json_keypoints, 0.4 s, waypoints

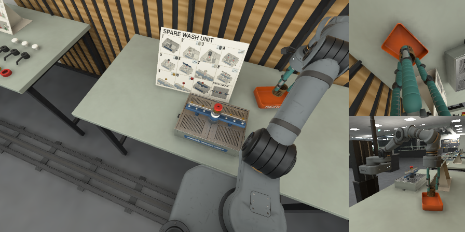R 690 -116 935, 0 0 -100, -96 -29 0, 50. Base. Camera 2 192 1579, 46 17 -87, 35 -94 0
{"arm": {"points": [689.1, -116.2, 1055.5, 723.0, -106.0, 935.6, 656.2, -126.3, 935.3]}, "base": [0.0, 0.0, 0.000]}

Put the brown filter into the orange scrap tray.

{"arm": {"points": [689.6, -115.7, 1038.0, 719.1, -106.9, 918.2, 661.3, -124.5, 917.9]}, "base": [0.0, -0.1, 0.000]}
